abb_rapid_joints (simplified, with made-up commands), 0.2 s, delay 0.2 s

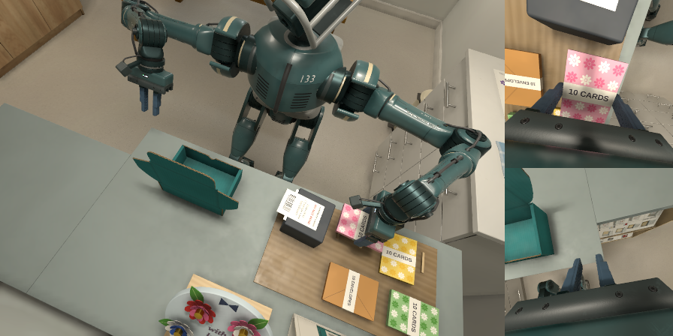R joints 117 88 -84 134 96 -96 47, 350 -335 124, 41 0 -91, 0 -100 1, 26. L joints 115 68 -100 103 102 -100 -58, 426 352 79, 1 -1 -100, -100 7 -1, 87. Torso joints 262. Base. Camera 741 75 741, -47 -9 -88, -37 93 10
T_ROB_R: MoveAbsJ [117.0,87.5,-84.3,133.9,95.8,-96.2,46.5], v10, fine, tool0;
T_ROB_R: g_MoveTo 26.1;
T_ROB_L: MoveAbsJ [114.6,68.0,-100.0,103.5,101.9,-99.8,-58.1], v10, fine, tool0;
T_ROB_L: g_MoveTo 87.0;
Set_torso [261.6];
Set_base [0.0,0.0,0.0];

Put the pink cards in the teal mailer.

T_ROB_R: MoveAbsJ [117.2,87.4,-84.1,133.7,96.0,-96.4,46.4], v10, fine, tool0;
T_ROB_L: MoveAbsJ [119.6,62.8,-99.3,102.4,106.9,-103.3,-52.9], v150, fine, tool0;
T_ROB_L: g_MoveTo 78.6;
Set_torso [259.8];
Set_base [0.0,-0.1,0.0];
